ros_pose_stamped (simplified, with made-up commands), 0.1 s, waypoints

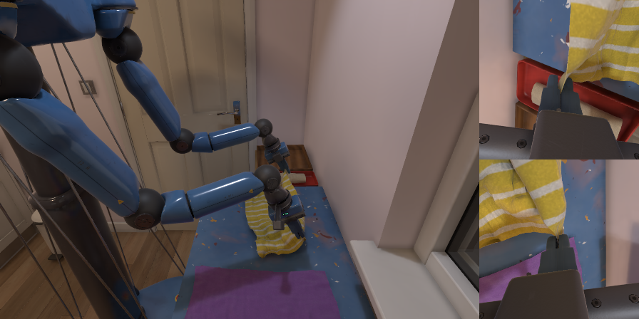R 617 -41 926, 44 0 -90, 90 0 44, 2. L 616 321 926, 45 0 -89, -89 -1 -45, 5. Base. Camera 494 -612 1504, -7 87 -48, 100 6 -5
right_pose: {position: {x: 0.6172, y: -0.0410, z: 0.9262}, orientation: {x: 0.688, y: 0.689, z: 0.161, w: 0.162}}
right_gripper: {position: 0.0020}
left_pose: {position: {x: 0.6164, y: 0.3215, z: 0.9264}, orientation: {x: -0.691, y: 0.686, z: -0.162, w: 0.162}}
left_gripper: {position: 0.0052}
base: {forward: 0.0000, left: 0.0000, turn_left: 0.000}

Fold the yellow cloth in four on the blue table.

right_pose: {position: {x: 0.6573, y: -0.0415, z: 0.8826}, orientation: {x: 0.688, y: 0.689, z: 0.161, w: 0.162}}
right_gripper: {position: 0.0029}
left_pose: {position: {x: 0.6568, y: 0.3222, z: 0.8821}, orientation: {x: -0.690, y: 0.686, z: -0.163, w: 0.163}}
left_gripper: {position: 0.0044}
base: {forward: 0.0000, left: -0.0002, turn_left: -0.001}
